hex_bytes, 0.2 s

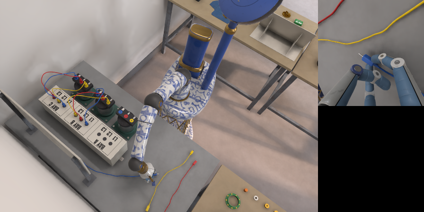R 86 1455 338, 40 91 1, -91 40 -4, 20, tips 0 28 100, 11 3 143, -14 3 145. Base. Camera 1488, 7 87 48, 100 -8 0

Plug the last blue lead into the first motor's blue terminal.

82E6626D878A7846F8F7F800800800800800800800800800800800800
